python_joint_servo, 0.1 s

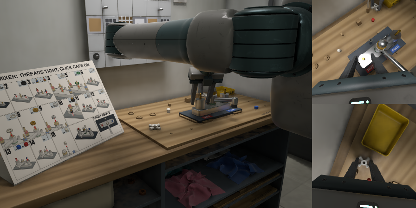R joints 85 23 -95 39 -88 82 -95, 813 -323 27, 1 0 -100, -94 -35 0, 41. L joints 89 13 -97 112 -122 76 -103, 588 -87 82, 42 -21 -88, -45 -89 0, 55. Torso joints 652. Base. Camera -225 639 398, 81 -50 -29, -53 -85 0
right.servo_j([1.489, 0.406, -1.650, 0.674, -1.536, 1.434, -1.660])
right.gripper.move(0.041)
left.servo_j([1.546, 0.227, -1.696, 1.951, -2.130, 1.327, -1.795])
left.gripper.move(0.055)
torso.move(0.652)
base.move(0.000, 0.000, 0.000)

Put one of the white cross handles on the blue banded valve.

right.servo_j([1.525, 0.475, -1.652, 0.846, -1.538, 1.459, -1.592])
right.gripper.move(0.031)
left.servo_j([1.587, 0.245, -1.667, 1.981, -2.080, 1.349, -1.799])
